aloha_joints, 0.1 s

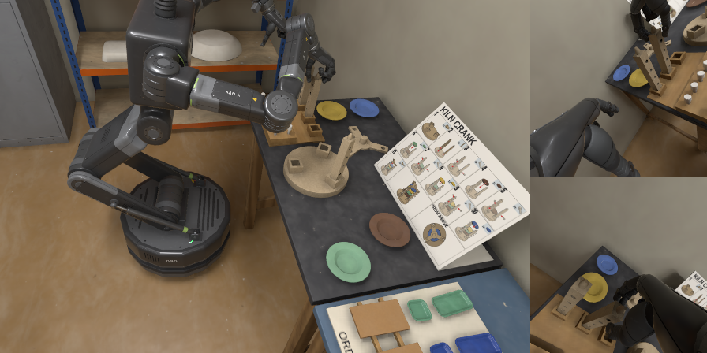R joints 87 14 -63 96 49 -98 58, 535 16 993, 0 -1 -100, 98 18 0, 38, tips 15 20 124, 23 73 125, 6 73 125, -10 40 66, -21 39 60. L joints 72 73 -49 131 73 -80 40, 417 264 975, 0 0 -100, -97 26 0, 96, tips 15 12 123, 23 -106 124, 6 -106 125, -10 -40 66, -21 -39 60. Torso joints 229. Base. Camera 205 -1095 1669, 12 68 -73, 99 -6 11
[1.263, 1.279, -0.853, 2.290, 1.278, -1.390, 0.699, 1.00, 0.015, 0.012, 0.123, 0.023, -0.106, 0.124, 0.006, -0.106, 0.125, -0.010, -0.040, 0.066, -0.021, -0.039, 0.060, 1.511, 0.240, -1.101, 1.675, 0.847, -1.713, 1.009, 0.40, 0.015, 0.020, 0.124, 0.023, 0.073, 0.125, 0.006, 0.073, 0.125, -0.010, 0.040, 0.066, -0.021, 0.039, 0.060, 0.229, 0.000, 0.000, 0.000]

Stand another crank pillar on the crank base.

[1.263, 1.279, -0.853, 2.290, 1.279, -1.390, 0.699, 1.00, 0.015, 0.012, 0.123, 0.023, -0.106, 0.124, 0.006, -0.106, 0.125, -0.010, -0.041, 0.066, -0.021, -0.039, 0.060, 1.509, 0.240, -1.101, 1.676, 0.845, -1.712, 1.009, 0.38, 0.015, 0.023, 0.124, 0.023, 0.071, 0.125, 0.006, 0.071, 0.125, -0.010, 0.040, 0.066, -0.021, 0.039, 0.060, 0.229, 0.000, 0.000, 0.000]
